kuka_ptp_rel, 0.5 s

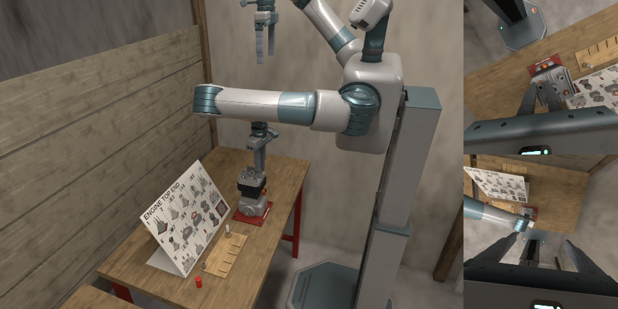R joints 133 24 -90 103 -47 97 -98, 438 -61 705, 0 0 -100, 0 -100 0, 128. L joints 97 17 -120 123 -100 64 -89, 435 42 241, 0 0 -100, 27 96 0, 23. Torso joints 925. Base. Camera 50 1110 977, 38 -78 -50, -91 -40 -6

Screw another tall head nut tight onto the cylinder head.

R: PTP_REL {A1 0.26, A2 -0.10, A3 0.16, A4 -0.60, A5 0.26, A6 0.49, A7 -0.22}
L: PTP_REL {A1 -2.90, A2 1.72, A3 4.13, A4 0.47, A5 -0.99, A6 4.33, A7 57.74}
SET_torso({t1 -4.5})
